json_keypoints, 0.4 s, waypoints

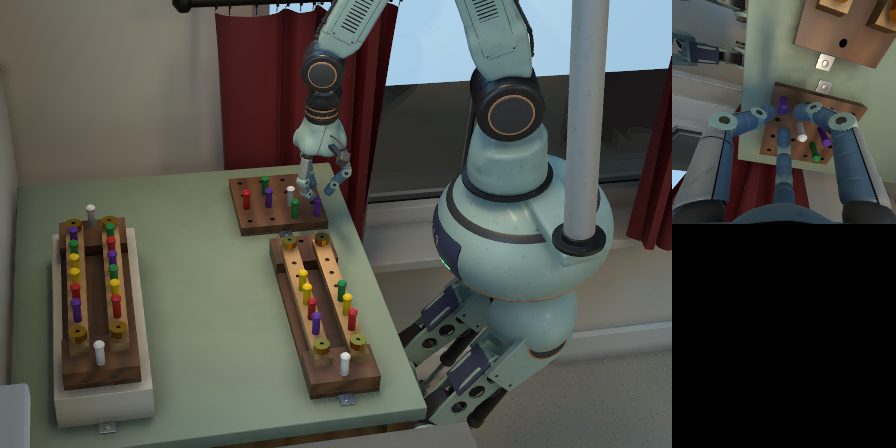R 282 -65 83, 0 0 -100, 96 -27 0, 25, tips 0 -20 146, 18 10 147, -18 10 147. Base. Camera 659 1476 1155, -21 -78 -59, -97 22 5
{"arm": {"points": [281.4, -65.4, 202.7, 260.1, -59.0, 82.7, 303.3, -71.1, 82.8], "thumb": [0.0, -20.1, 146.4], "index": [18.2, 10.3, 146.7], "middle": [-17.5, 10.1, 146.7]}, "base": [0.0, 0.0, 0.000]}

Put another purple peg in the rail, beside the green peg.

{"arm": {"points": [280.5, -64.2, 186.8, 259.0, -58.8, 66.8, 302.1, -70.9, 66.9], "thumb": [0.0, -20.3, 145.9], "index": [18.3, 10.4, 146.8], "middle": [-18.1, 10.1, 146.1]}, "base": [-0.2, 0.0, 0.000]}
